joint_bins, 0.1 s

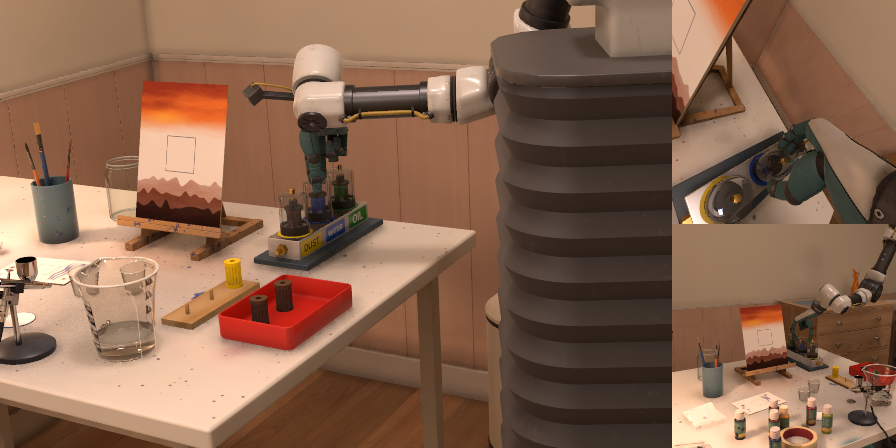R joints 11 17 78 -20 -84 83, 422 -456 840, -1 0 -100, 11 -99 0, 49, tips 16 15 124, 24 78 126, 7 79 125, -10 43 56, -22 42 50. Torso joints 446. Base. Camera 205 1306 1338, 10 -95 -31, -99 -9 -6

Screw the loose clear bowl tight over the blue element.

116 138 140 148 149 95 131 128 128 128 128 128 128 128 128 128 128 128 129 128 128 129 128 128 128 128
